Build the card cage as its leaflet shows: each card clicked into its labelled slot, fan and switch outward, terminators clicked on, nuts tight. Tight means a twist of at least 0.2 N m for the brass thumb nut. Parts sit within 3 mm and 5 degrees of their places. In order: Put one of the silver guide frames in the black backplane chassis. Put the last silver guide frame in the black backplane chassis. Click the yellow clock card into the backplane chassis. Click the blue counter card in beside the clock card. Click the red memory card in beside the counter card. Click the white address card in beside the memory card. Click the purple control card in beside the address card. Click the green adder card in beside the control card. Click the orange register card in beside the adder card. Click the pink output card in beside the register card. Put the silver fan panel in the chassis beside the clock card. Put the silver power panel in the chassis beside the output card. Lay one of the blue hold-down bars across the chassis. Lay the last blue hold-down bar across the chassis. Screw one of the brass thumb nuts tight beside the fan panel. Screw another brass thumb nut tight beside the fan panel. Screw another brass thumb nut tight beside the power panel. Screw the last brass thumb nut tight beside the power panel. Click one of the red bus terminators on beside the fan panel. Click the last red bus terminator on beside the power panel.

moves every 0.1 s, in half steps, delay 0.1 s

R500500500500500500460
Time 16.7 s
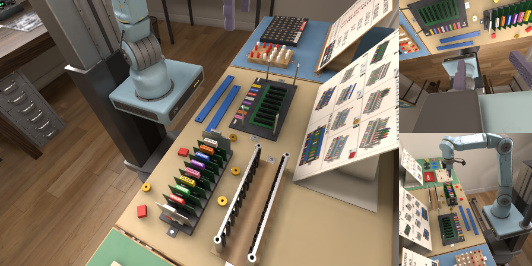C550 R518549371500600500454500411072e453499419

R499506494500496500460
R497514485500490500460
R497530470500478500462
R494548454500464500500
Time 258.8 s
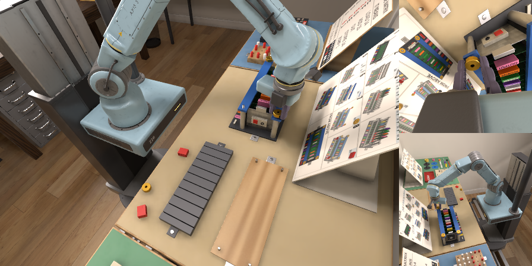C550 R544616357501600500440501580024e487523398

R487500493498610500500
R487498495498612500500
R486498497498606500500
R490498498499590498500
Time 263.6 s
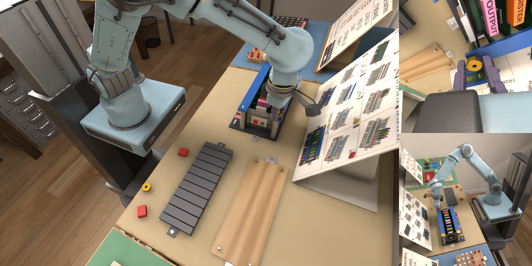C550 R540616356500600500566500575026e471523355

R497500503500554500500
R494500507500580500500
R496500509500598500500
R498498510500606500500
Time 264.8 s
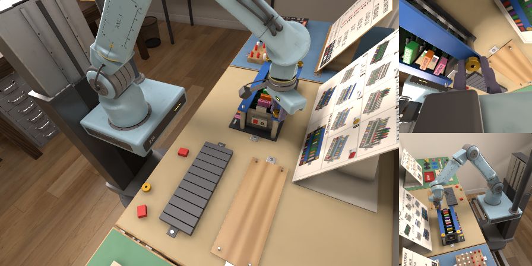C550 R542616362500600500528500404024e476519374

R511498496500616500500
R512498494500616500500
R510498492500618500500
R509498490500616500500
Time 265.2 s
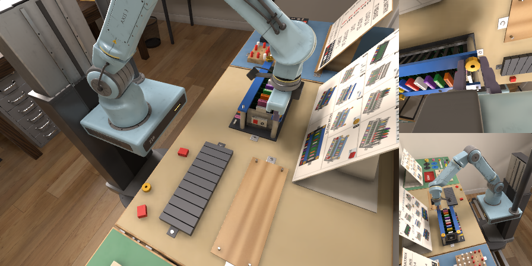C550 R544616362500600500444500417024e480519382

R507498487500616498500
R503496486500618498500
R501496486500616498500
R499496485500618498500
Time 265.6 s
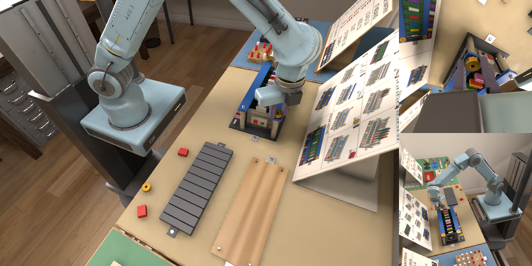C550 R546616359500600500400500502024e484522390

R495496486500618500500
R493496488498614500500
R491496488499616498500
R488496491500618498500
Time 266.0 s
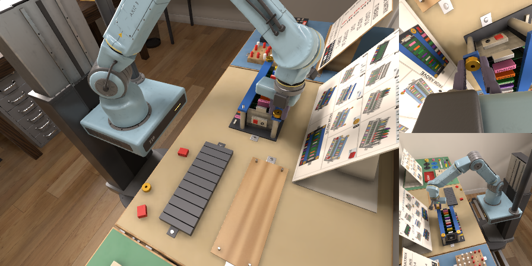C550 R545617357500600500430500572024e487523396

R487496493500618498500
R487496495498618500500
R486494499498618500500
R487494501499606498500
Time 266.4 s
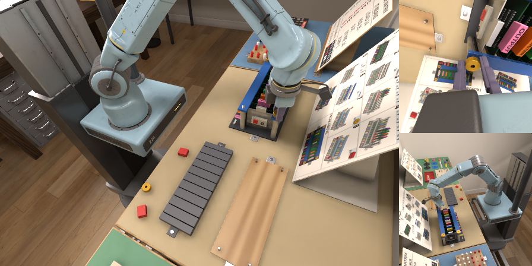C550 R542617356500600500513500599024e490526405

R489494502499586498500
R494494501500562500500
R496494499500530500500
hold
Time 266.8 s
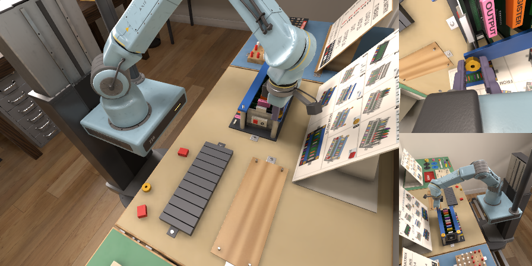C550 R541617357500600500565500576024e493530413

hold
R497494495500498500510
R497494495500494500507
R499498496500472500500
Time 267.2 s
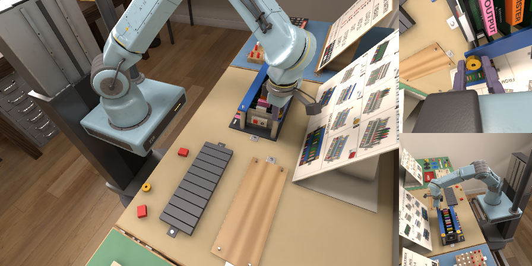C550 R541616356500600500566500575032e493530413

R505504497500444502500
R509502496500416502500
R514500495500392502500
R515500499500384502500
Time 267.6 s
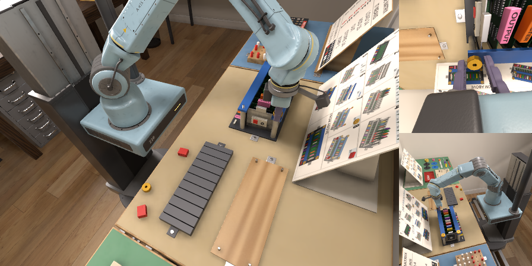C550 R542616356500600500522500598031e491528408

R516500502502382500500
R515500506502382500500
R513500507500386502500
R509502512500386502500
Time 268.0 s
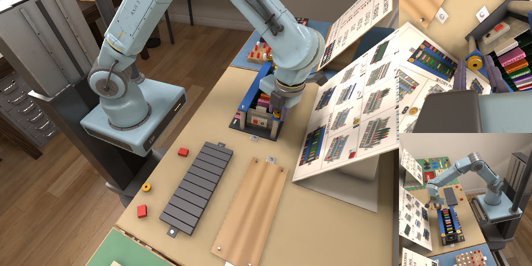C550 R545616356500600500438500578031e488524398

R507500514500382500500
R505498514500382500500
R501500515500384502500
R498502516500382502500
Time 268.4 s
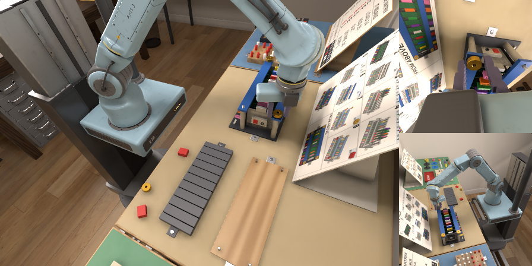C550 R546616359500600500401500489031e484522389

R494500515500384500500
R491500512500382500500
R489500510500382502500
R488500507500382502500
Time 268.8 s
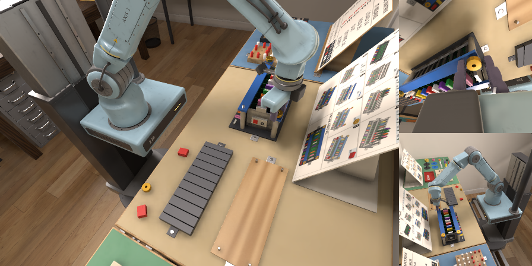C550 R545616362500600500436500423031e481520384

R485500505500384500500
R484500500500388500500
R486500499500388500500
R486500497500388500500
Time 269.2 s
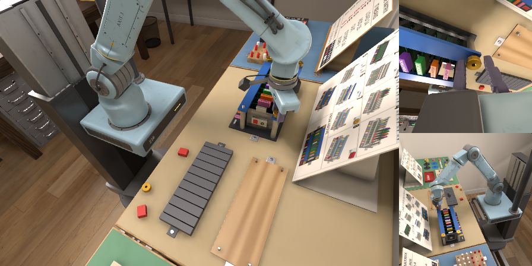C550 R542616362500600500519500402031e477519377

R487500493500388500500
R490500489500390500500
R491502488500388500500
R493500486500390500500
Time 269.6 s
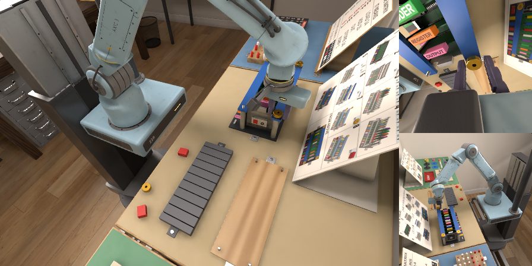C550 R539616361500600500586500450031e474519369

R497500487500392500500
R501500486500396500500
R503500486500396500500
R505500487500400500500
